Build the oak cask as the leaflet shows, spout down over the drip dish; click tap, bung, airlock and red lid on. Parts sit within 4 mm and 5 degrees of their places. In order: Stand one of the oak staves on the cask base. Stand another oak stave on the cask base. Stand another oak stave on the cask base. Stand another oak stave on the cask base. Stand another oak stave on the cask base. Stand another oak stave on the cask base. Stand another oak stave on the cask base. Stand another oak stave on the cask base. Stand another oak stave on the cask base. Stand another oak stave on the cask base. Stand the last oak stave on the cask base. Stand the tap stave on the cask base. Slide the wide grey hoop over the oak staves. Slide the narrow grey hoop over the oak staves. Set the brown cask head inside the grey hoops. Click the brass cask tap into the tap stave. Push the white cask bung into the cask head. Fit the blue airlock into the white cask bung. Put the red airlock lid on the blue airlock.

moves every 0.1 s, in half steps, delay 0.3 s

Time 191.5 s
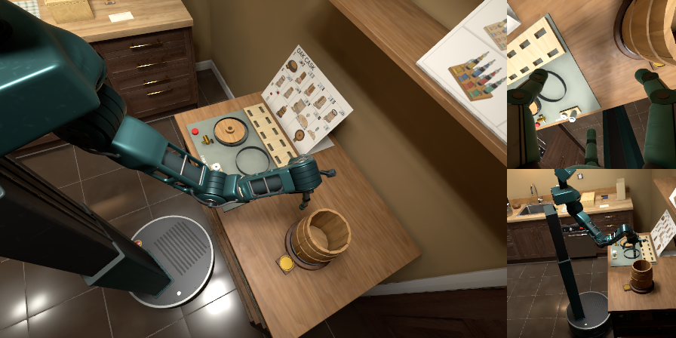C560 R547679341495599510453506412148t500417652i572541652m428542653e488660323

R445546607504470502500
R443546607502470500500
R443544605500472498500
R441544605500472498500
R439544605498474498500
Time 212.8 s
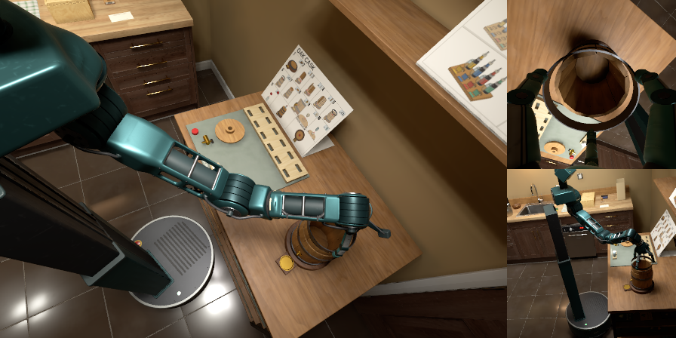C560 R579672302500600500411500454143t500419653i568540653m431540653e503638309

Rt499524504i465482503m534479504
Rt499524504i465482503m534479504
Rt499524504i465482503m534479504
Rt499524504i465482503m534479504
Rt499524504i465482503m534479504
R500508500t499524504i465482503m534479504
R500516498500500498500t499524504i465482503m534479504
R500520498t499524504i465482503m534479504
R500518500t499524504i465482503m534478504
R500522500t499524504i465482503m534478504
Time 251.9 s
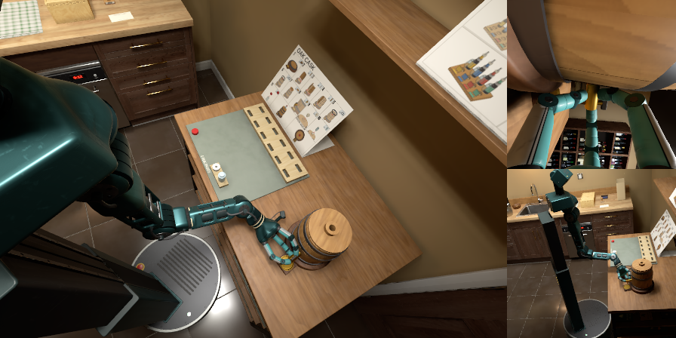C560 R556712288570501429472409471021t500484651i516509651m481511651e450681303

Rt500498499i501501499m499501499
Rt500498499i502501499
Rt500496500i503502500m497502500
Rt500497500i504502500
hold
Ri504502500m501500500
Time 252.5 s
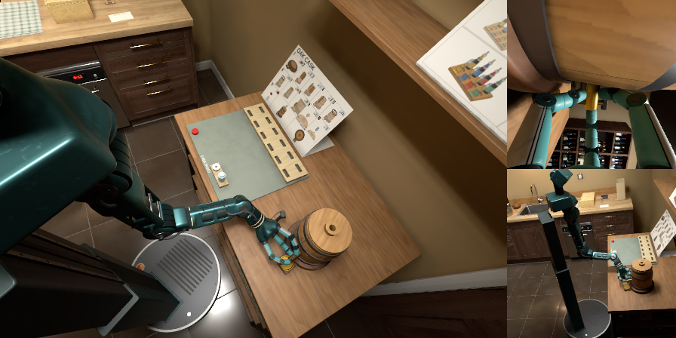C560 R556712288570501429471409471027t500481650i518510651m478513651e450681304

R497498506t500493501i508505501m497501501
R482498520t500492502i510506502m498501501
R469498532i511506502
R461500532t500496501m499501501
R455500531502502502500i500500501m499501500
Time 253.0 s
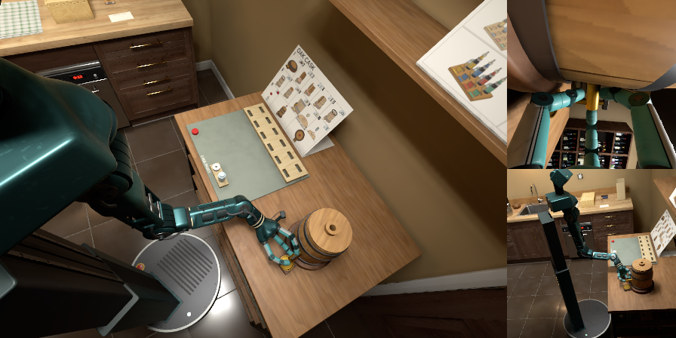C560 R556712288570501429471409471032t500477651i520512651m476514651e450681304

R450500536506502501500i497498500
R445498550514504502500
R438492573529506505500
R432488592541510510500
R431484602550510517500
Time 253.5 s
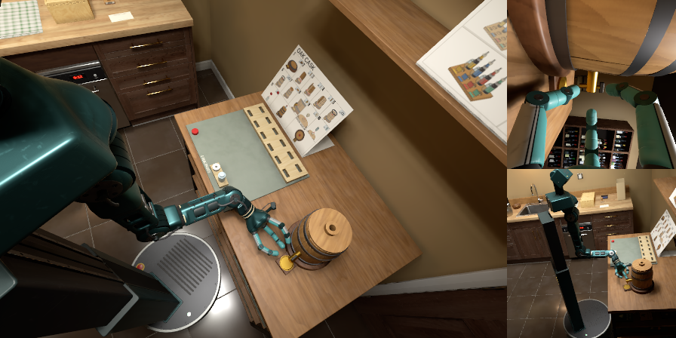C560 R546712297570503428472409469046t500470653i529517653m474515652e444681302

R431482608555510520500
R433480608555510524500
R433480608553508528500
R433478608554506532500
R433478606554504532500
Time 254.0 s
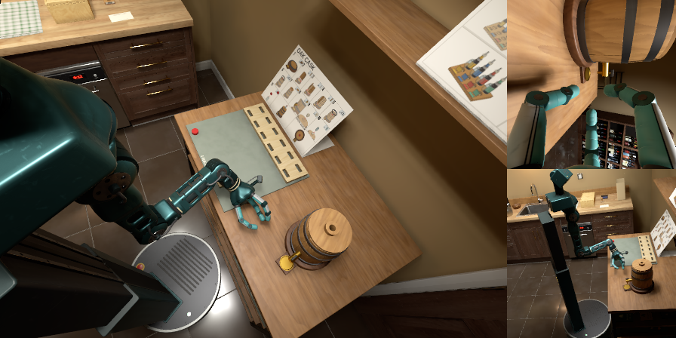C560 R526710323561541432479426436045t500470653i527515653m474515652e444681303

R433478606552502535500
R431480604550498537500
R429486602549496541500
R428500596547498543500
R431520586543500544500
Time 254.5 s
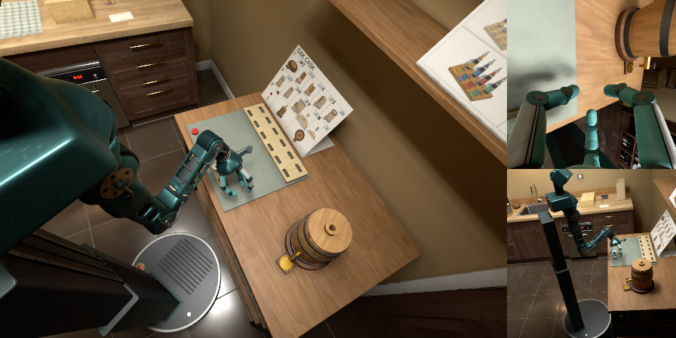C560 R509706348544578456492455411045t500470653i527515653m474515652e448680309

R437536569537502540500
R450542544528504531500
R466536524519506522500
R481524512512504515500
R492514505
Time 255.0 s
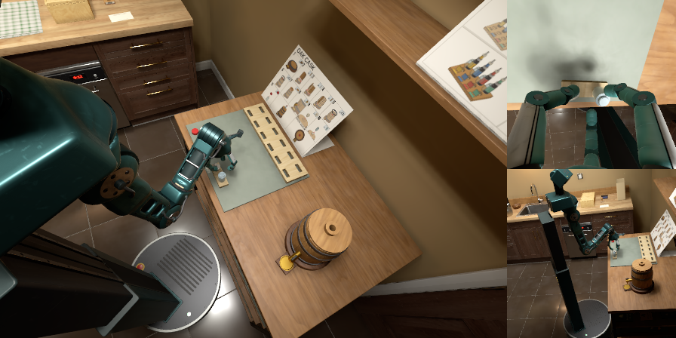C560 R490709372512599491503490401045t500470653i527515653m474515652e450680312

R498506502502502502500
hold
hold
hold
R500500500
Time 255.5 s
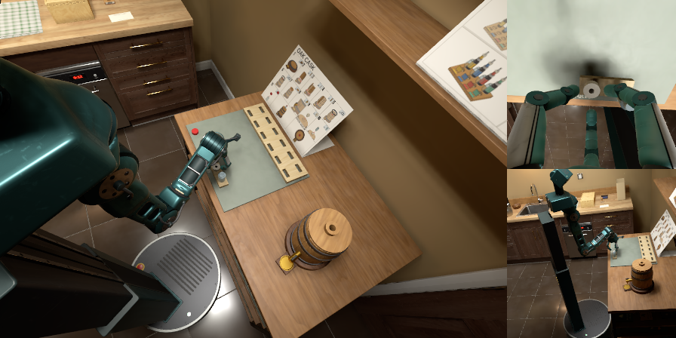C560 R485714376500600500501500400045t500470653i527515653m474515652e448680309

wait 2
R500514500500500502500
R502528498
R502532498
R500528498
R498520500
R500512500
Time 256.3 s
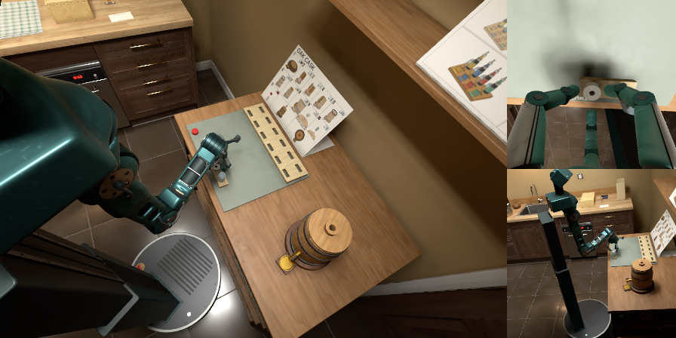C560 R485718376500600500500500400045t500470653i527515653m474515652e448681308

hold
hold
hold
Rt500505500i496497500m504498500
hold
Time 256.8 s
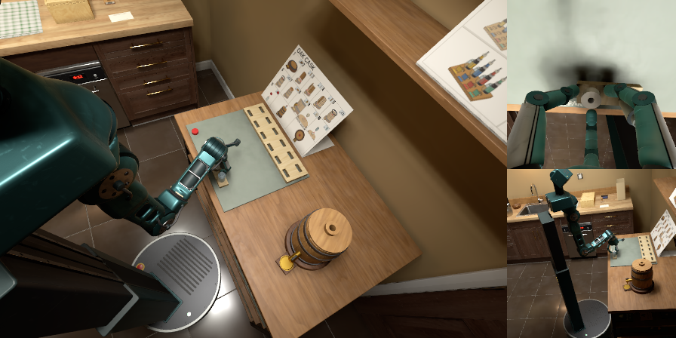C560 R485722376500600500500500400045t500470653i527515653m474515652e447681307

Rt500505500i496497500m504498500
Rt500505500i495497500m504498500
Rt500505500m504498500
Rt500505500i495497500m504498500
Rt500505500i495497500m504498500
Rt500500499i499500500m504498500
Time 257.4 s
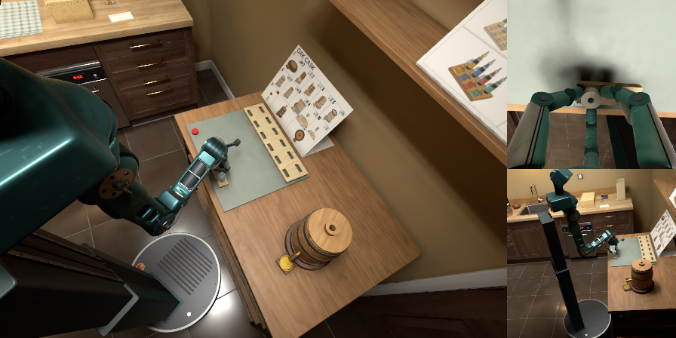C560 R485722376500600500500500400032t500477653i521512653m478512652e447681307

Rt500511495i486492493m513493494
Rt500522488i473485482m525485483
Rt500526486i468482478m530483479
Rt500521489i474485483m524486484
Ri475485484m523487485
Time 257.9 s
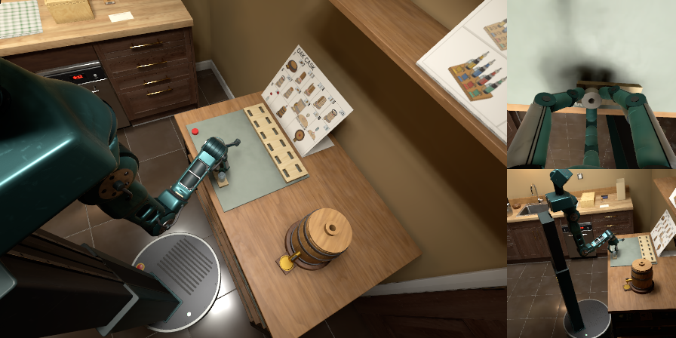C560 R485722376500600500500500400025t500480652i518510652m482510652e447681307

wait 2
R500482500
R504462500
R520444498502504500500
R540438494502510500500
R566436481500518500500
